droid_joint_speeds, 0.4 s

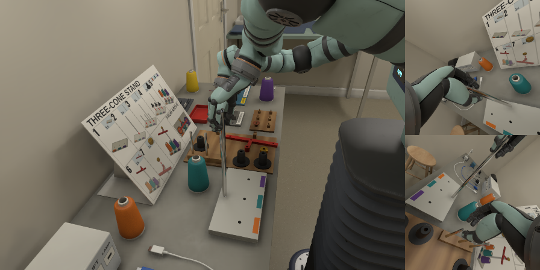R joints 52 32 -39 88 97 -84 -5, 505 -51 146, 0 1 -100, 24 97 1, 20, tips 12 23 104, 20 55 105, 6 56 105. L joints 115 42 -104 111 116 -108 173, 457 108 261, 0 0 -100, -66 -75 0, 12, tips 13 -28 105, 20 -51 105, 5 -53 105. Torso joints 301. Base. Camera 325 627 587, 28 -78 -55, -95 -29 -7

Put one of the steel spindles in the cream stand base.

[0.00, 0.00, 0.00, 0.00, 0.00, 0.00, 0.00, 0.76, 0.000, 0.000, 0.000, 0.000, 0.000, 0.000, 0.000, 0.000, 0.000, -0.05, 0.06, 0.05, 0.07, -0.13, 0.03, -0.14, 1.00, 0.003, -0.017, -0.007, -0.001, 0.007, -0.003, 0.000, 0.006, -0.004, 0.000, 0.000, 0.000, 0.000]
